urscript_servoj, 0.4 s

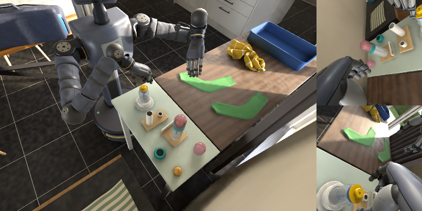R joints 78 23 -52 127 73 -94 20, 397 6 179, 21 -6 -98, 34 94 1, 43, tips 15 7 124, 15 86 126, 6 44 74, -10 42 64, -22 39 59. L joints 76 48 -33 108 82 -97 -17, 520 224 252, 30 16 -94, -47 88 0, 73, tips 15 -3 124, 21 -90 126, 4 -91 125, -12 -91 122, -28 -93 108. Torso joints 552. Base. Camera 868 -313 825, -41 38 -83, 62 78 5
servoj([1.3576, 0.4064, -0.9078, 2.2201, 1.2658, -1.6420, 0.3408]) # right
rq_move(141) # right
set_thumb([0.015, 0.007, 0.124]) # right
set_index([0.015, 0.086, 0.126]) # right
set_middle([0.006, 0.044, 0.074]) # right
set_ring([-0.010, 0.042, 0.064]) # right
set_little([-0.022, 0.039, 0.059]) # right
servoj([1.3309, 0.8335, -0.5842, 1.8934, 1.4392, -1.6947, -0.2971]) # left
rq_move(62) # left
set_thumb([0.015, -0.003, 0.124]) # left
set_index([0.021, -0.090, 0.126]) # left
set_middle([0.004, -0.091, 0.125]) # left
set_ring([-0.012, -0.091, 0.122]) # left
set_little([-0.028, -0.093, 0.108]) # left
set_torso([0.552])
set_base([0.000, 0.000, 0.0000])

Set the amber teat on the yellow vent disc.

rq_move(66) # right
set_thumb([0.015, -0.007, 0.124]) # right
set_index([0.021, 0.103, 0.126]) # right
set_middle([0.004, 0.070, 0.118]) # right
set_ring([-0.010, 0.041, 0.065]) # right
set_little([-0.021, 0.039, 0.059]) # right
set_ring([-0.013, -0.091, 0.122]) # left
set_little([-0.028, -0.093, 0.107]) # left
set_base([0.000, 0.000, 0.0001])
